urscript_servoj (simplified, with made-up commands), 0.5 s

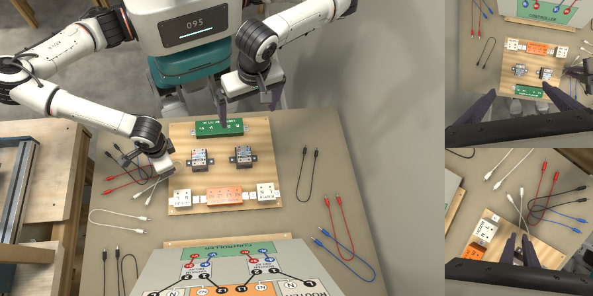R joints 121 44 -127 111 -74 70 141, 427 -216 81, 0 0 -100, -99 -11 0, 17. L joints 116 17 -87 83 -66 103 -110, 438 43 279, 0 0 -100, 0 -100 0, 128. Torso joints 305. Base. Camera 780 -145 930, -38 13 -91, 36 93 -2
right: servoj([2.1068, 0.7599, -2.2157, 1.9353, -1.2841, 1.2139, 2.4603])
right: rq_move(220)
left: servoj([2.0255, 0.2889, -1.5209, 1.4522, -1.1510, 1.7901, -1.9185])
left: rq_move(0)
set_torso([0.305])
set_base([0.000, 0.000, 0.0000])

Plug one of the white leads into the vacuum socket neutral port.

right: servoj([1.9734, 0.7753, -2.2133, 1.9317, -1.4120, 1.1456, 2.5383])
set_base([0.000, 0.000, 0.0002])
